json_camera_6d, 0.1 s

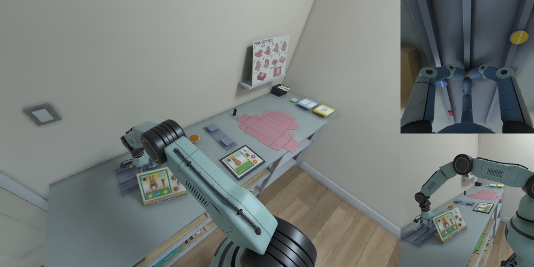R -317 214 870, 1 73 68, -6 -68 73, 7, tips 0 -12 132, 10 6 132, -10 6 132. Base. Camera 769, 0 -73 -68
{"arm": {"position": [-0.317, 0.214, 0.870], "rotation": [-0.998, 0.048, -0.034, -0.058, -0.679, 0.731], "gripper": 0.007, "thumb": [0.000, -0.012, 0.132], "index": [0.010, 0.006, 0.132], "middle": [-0.010, 0.006, 0.132]}, "base": [0.000, 0.000, 0.000]}

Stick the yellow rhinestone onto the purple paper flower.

{"arm": {"position": [-0.309, 0.202, 0.861], "rotation": [-0.998, 0.048, -0.034, -0.058, -0.680, 0.731], "gripper": 0.000, "thumb": [0.000, -0.006, 0.128], "index": [0.000, -0.001, 0.125], "middle": [-0.001, 0.000, 0.125]}, "base": [0.000, 0.000, 0.000]}
